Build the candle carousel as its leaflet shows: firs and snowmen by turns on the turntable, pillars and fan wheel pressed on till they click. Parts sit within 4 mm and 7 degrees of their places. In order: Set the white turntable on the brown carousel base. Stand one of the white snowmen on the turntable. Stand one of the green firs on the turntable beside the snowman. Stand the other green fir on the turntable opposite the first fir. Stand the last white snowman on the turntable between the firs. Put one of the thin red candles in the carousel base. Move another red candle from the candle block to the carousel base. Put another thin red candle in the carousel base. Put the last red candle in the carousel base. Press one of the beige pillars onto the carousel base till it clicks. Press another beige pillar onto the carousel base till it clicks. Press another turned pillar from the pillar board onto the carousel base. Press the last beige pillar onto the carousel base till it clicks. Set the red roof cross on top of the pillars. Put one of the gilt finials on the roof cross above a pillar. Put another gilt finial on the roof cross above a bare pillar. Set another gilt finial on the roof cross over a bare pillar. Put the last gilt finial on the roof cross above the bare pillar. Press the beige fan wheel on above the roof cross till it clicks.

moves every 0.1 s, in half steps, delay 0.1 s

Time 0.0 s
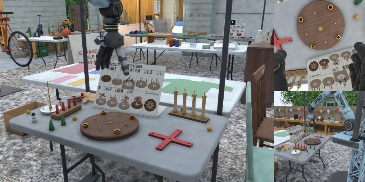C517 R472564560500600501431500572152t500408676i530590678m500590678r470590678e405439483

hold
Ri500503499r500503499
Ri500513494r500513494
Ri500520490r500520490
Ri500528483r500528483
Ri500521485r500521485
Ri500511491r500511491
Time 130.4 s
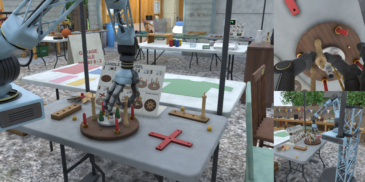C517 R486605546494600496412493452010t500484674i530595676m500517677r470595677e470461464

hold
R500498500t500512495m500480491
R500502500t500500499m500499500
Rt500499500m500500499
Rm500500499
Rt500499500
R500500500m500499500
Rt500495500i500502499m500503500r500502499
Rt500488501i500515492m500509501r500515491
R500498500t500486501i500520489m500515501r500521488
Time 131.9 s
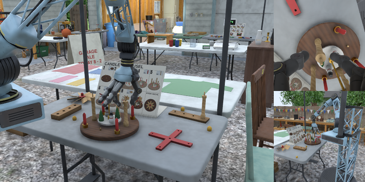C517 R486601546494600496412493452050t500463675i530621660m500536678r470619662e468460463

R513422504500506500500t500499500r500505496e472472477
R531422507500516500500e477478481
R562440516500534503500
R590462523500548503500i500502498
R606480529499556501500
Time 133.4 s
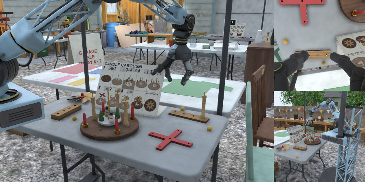C517 R552580564493600505426492566051t500462675i530623659m500536678r470625657e479473481

R607516528500558497500
R600520527498554496500
R593524526498550496500
R583528525500544497500
R573536521500538497500
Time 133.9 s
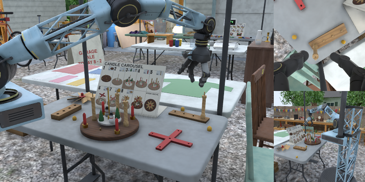C517 R578584570496600507466492594051t500462675i530623659m500536678r470625657e487494498

R550538513498528496500
R527536509498516496500
R511522502
hold
hold
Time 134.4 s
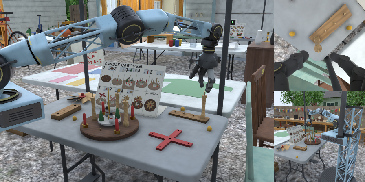C517 R587591573498600507482493598051t500462675i530623659m500536678r470625657e490511508

hold
R500510500i500502498m500499500
R501522501t500503500m500496500
R501538501t500507500m500492500
R500552500t500510500m500490500
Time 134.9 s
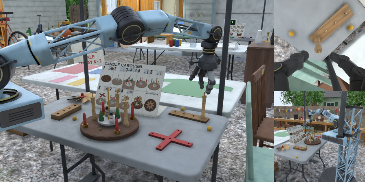C517 R588595573499600507482493598045t500464675i530622660m500533678r470625657e491513508

R499560499t500511500m500489500
R500556500t500511500m500489500
R500544500t500511500m500488500
R500530500t500502500m500496499
R500514500t500510496i500500499m500483493r500496504
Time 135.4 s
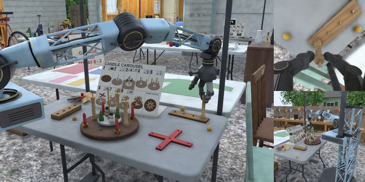C517 R588608573499600507482493598016t500478676i530622660m500517678r470625657e492518509

Rt500504499i500502498m500493498r500499501
Rt500514495i500500499m500480492r500496503
Rt500523490i500498501m500467483r500495504
Rt500526488i500495504m500462478r500492506
Rt500526488i500495504r500492506
